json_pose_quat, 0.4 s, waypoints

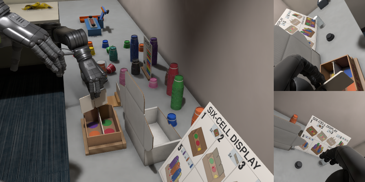R 464 -185 439, 0 0 -100, 100 0 0, 96, tips 15 -12 123, 21 106 124, 4 106 125, -13 107 122, -28 104 102. L 527 102 171, 9 -3 -100, -60 79 -7, 0, tips 15 -37 124, 24 -51 125, 7 -51 125, -10 -42 56, -22 -41 51. Base. Camera 729 -765 745, -3 84 -54, 100 4 0
{"right": {"position": [0.464, -0.185, 0.439], "rotation": [0.001, 0.707, 0.707, 0.000], "gripper": 0.096, "thumb": [0.015, -0.012, 0.123], "index": [0.021, 0.106, 0.124], "middle": [0.004, 0.106, 0.125], "ring": [-0.013, 0.107, 0.122], "little": [-0.028, 0.104, 0.102]}, "left": {"position": [0.527, 0.102, 0.171], "rotation": [0.038, -0.319, 0.947, -0.027], "gripper": 0.000, "thumb": [0.015, -0.037, 0.124], "index": [0.024, -0.051, 0.125], "middle": [0.007, -0.051, 0.125], "ring": [-0.010, -0.042, 0.056], "little": [-0.022, -0.041, 0.051]}, "base": [0.000, 0.000, 0.000]}

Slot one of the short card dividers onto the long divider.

{"right": {"position": [0.464, -0.186, 0.439]}, "left": {"position": [0.573, 0.046, 0.165], "rotation": [0.042, -0.153, 0.987, -0.032], "thumb": [0.016, -0.047, 0.121], "index": [0.023, -0.048, 0.124], "middle": [0.006, -0.046, 0.123], "ring": [-0.010, -0.043, 0.056], "little": [-0.021, -0.041, 0.051]}}
